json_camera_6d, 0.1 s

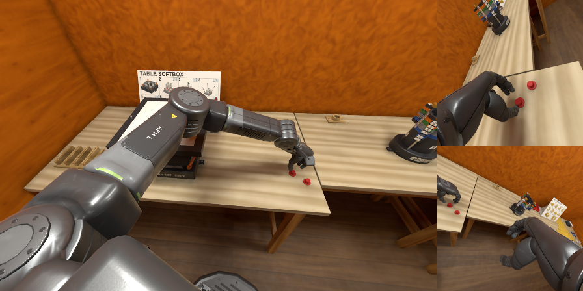R 483 96 250, 2 70 71, 51 -62 60, 50, tips 15 14 125, 24 79 125, 6 79 125, -10 40 66, -21 39 60. L 308 83 675, 2 70 71, -93 27 -25, 33, tips 15 -23 124, 24 -71 126, 6 -71 125, -10 -41 66, -21 -39 60. Base. Head 30 43. Camera 1395, -2 -71 -71
{"right": {"position": [0.483, 0.096, 0.250], "rotation": [-0.863, -0.350, 0.366, 0.506, -0.619, 0.601], "gripper": 0.050, "thumb": [0.015, 0.014, 0.125], "index": [0.024, 0.079, 0.125], "middle": [0.006, 0.079, 0.125], "ring": [-0.010, 0.040, 0.066], "little": [-0.021, 0.039, 0.060]}, "left": {"position": [0.308, 0.083, 0.675], "rotation": [0.370, 0.656, -0.658, -0.929, 0.274, -0.249], "gripper": 0.033, "thumb": [0.015, -0.023, 0.124], "index": [0.024, -0.071, 0.126], "middle": [0.006, -0.071, 0.125], "ring": [-0.010, -0.041, 0.066], "little": [-0.021, -0.039, 0.060]}, "base": [0.000, 0.000, 0.000], "head": [0.530, 0.758]}

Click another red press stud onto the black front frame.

{"right": {"position": [0.483, 0.096, 0.250], "rotation": [-0.863, -0.349, 0.366, 0.506, -0.620, 0.600], "gripper": 0.050, "thumb": [0.015, 0.015, 0.125], "index": [0.024, 0.079, 0.125], "middle": [0.006, 0.079, 0.125], "ring": [-0.010, 0.040, 0.066], "little": [-0.021, 0.039, 0.060]}, "left": {"position": [0.307, 0.086, 0.680], "rotation": [0.371, 0.656, -0.658, -0.929, 0.274, -0.250], "gripper": 0.033, "thumb": [0.015, -0.023, 0.124], "index": [0.024, -0.071, 0.126], "middle": [0.006, -0.070, 0.125], "ring": [-0.010, -0.040, 0.066], "little": [-0.021, -0.039, 0.060]}, "base": [0.000, 0.000, 0.000], "head": [0.529, 0.758]}
